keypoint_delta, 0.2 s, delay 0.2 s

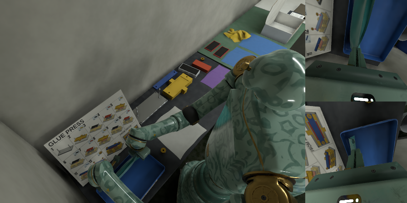R -74 885 343, -7 100 5, 76 8 -65, 3. L -194 886 204, -5 100 5, 76 7 -64, 3. Base. Camera 992, 0 80 60, 100 0 0

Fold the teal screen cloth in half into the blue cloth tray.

R533522473486496513478499519 L534522473476499518484496512 B500500500
